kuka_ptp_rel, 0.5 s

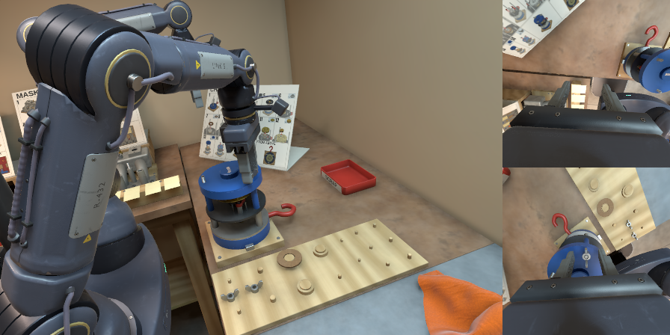R joints -30 36 15 83 -24 77 82, 424 40 205, 0 0 -100, -50 -86 0, 46. L joints -7 -1 -11 87 -20 92 -5, 370 346 313, 0 0 -100, 1 -100 0, 62. Torso joints 459. Base. Camera 300 -563 525, 18 87 -45, 95 -28 -16

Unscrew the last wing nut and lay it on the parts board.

R: PTP_REL {A1 0.13, A2 0.07, A3 0.10, A4 -0.20, A5 0.01, A6 0.18, A7 -0.58}
R: GRIP(0.1)
L: PTP_REL {A1 -0.06, A2 0.05, A3 0.06, A4 -0.10, A5 0.00, A6 0.10, A7 0.10}
